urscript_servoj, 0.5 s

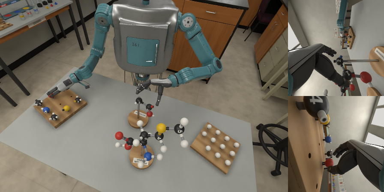R joints -10 20 6 116 -46 -58 24, 410 -500 69, 13 -79 -60, 88 -18 44, 43, tips 15 18 125, 23 75 126, 7 76 126. L joints 34 44 -39 120 81 -37 -76, 469 66 193, 69 -43 -58, 28 90 -34, 96, tips 15 12 123, 24 -105 124, 7 -105 125. Torso joints 352. Base. Camera 951 66 779, -64 -3 -77, -10 99 5
servoj([-0.1700, 0.3465, 0.0972, 2.0320, -0.8082, -1.0178, 0.4237]) # right
rq_move(141) # right
set_thumb([0.015, 0.018, 0.125]) # right
set_index([0.023, 0.075, 0.126]) # right
set_middle([0.007, 0.076, 0.126]) # right
servoj([0.5983, 0.7712, -0.6744, 2.0874, 1.4197, -0.6403, -1.3297]) # left
rq_move(0) # left
set_thumb([0.015, 0.012, 0.123]) # left
set_index([0.024, -0.105, 0.124]) # left
set_middle([0.007, -0.105, 0.125]) # left
set_torso([0.352])
set_base([0.000, 0.000, 0.0000])

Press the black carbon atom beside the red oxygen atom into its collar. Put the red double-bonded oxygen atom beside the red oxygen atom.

servoj([0.6019, 0.7637, -0.6788, 2.0780, 1.4184, -0.6407, -1.3341]) # left
set_index([0.024, -0.105, 0.125]) # left
set_middle([0.007, -0.106, 0.125]) # left
set_base([0.000, 0.000, -0.0001])
